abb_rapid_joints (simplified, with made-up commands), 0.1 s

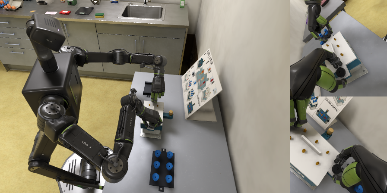R joints 68 42 -72 124 41 -94 77, 461 -136 119, 0 0 -100, 100 -8 0, 30, tips 11 24 124, 24 68 126, 6 70 125, -10 41 57, -22 41 51. L joints 69 23 -58 71 96 -88 -62, 515 60 119, 0 0 -100, 26 96 0, 37, tips 15 -20 124, 23 -72 126, 6 -73 125, -10 -40 66, -21 -39 59. Torso joints 451. Base. Camera 333 -746 938, 11 71 -70, 99 -14 1
T_ROB_R: MoveAbsJ [68.0,42.5,-72.0,123.7,41.0,-94.0,76.8], v10, fine, tool0;
T_ROB_R: g_MoveTo 29.7;
T_ROB_R: Set_thumb [10.6,24.3,124.1];
T_ROB_R: Set_index [24.2,68.2,125.5];
T_ROB_R: Set_middle [6.3,69.9,125.1];
T_ROB_R: Set_ring [-9.8,41.4,56.7];
T_ROB_R: Set_little [-22.0,41.0,51.2];
T_ROB_L: MoveAbsJ [68.5,22.6,-57.5,71.4,96.1,-87.6,-62.1], v10, fine, tool0;
T_ROB_L: g_MoveTo 37.3;
T_ROB_L: Set_thumb [15.1,-20.2,124.3];
T_ROB_L: Set_index [23.1,-72.4,125.9];
T_ROB_L: Set_middle [5.7,-72.7,125.1];
T_ROB_L: Set_ring [-9.9,-40.1,66.3];
T_ROB_L: Set_little [-21.3,-39.3,59.3];
Set_torso [451.3];
Set_base [0.0,0.0,0.0];

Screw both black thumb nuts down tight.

T_ROB_R: MoveAbsJ [68.6,48.9,-72.0,123.3,48.3,-78.1,57.3], v300, fine, tool0;
T_ROB_R: g_MoveTo 35.6;
T_ROB_R: Set_thumb [13.3,21.3,124.1];
T_ROB_R: Set_index [24.3,71.7,125.2];
T_ROB_R: Set_middle [6.2,71.8,125.0];
T_ROB_R: Set_ring [-9.8,40.2,61.7];
T_ROB_R: Set_little [-21.0,39.6,55.7];
T_ROB_L: MoveAbsJ [68.5,22.6,-57.7,71.3,95.8,-87.5,-62.2], v20, fine, tool0;
T_ROB_L: g_MoveTo 37.7;
T_ROB_L: Set_thumb [15.3,-20.9,124.8];
T_ROB_L: Set_index [23.7,-72.8,125.9];
T_ROB_L: Set_middle [6.7,-72.7,125.1];
T_ROB_L: Set_ring [-10.0,-40.1,66.4];
T_ROB_L: Set_little [-20.6,-39.3,59.1];
